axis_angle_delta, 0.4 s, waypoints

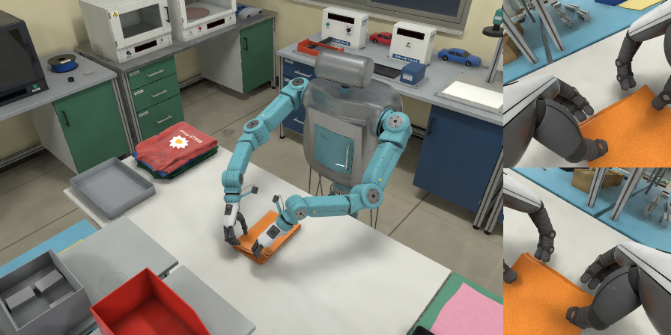R 701 -5 53, -13 36 -92, 97 22 -5, 40, tips 15 19 124, 21 74 125, 4 75 125. L 685 87 52, -4 -37 -93, -100 -3 6, 41, tips 15 -19 124, 21 -74 125, 4 -75 125. Base. Camera 1415 830 1204, -55 -58 -60, -70 71 -4

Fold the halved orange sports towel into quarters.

right position: 2.8 0.3 0.6; rotation: 0.09 -1.00 0.01 9.2; gripper: 4.1; thumb: 0.0 0.0 0.0; index: 0.0 0.0 0.0; middle: 0.0 0.0 0.0
left position: 2.8 0.3 0.7; rotation: 0.12 -0.99 0.05 8.9; gripper: 4.0; thumb: 0.0 0.0 0.0; index: 0.0 -0.1 0.0; middle: 0.0 0.0 0.0
base: 0.0 0.0 0.0
